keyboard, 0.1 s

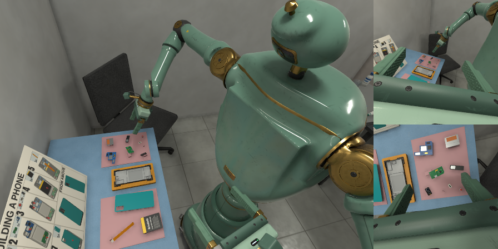R -188 730 722, -41 89 -18, -30 6 95, 94. L 103 443 211, -53 10 84, 85 10 52, 110. Base. Camera 898, 6 70 71, 100 -9 0

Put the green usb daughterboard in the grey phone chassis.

R> a2 f7 k1 e4 l1 x6
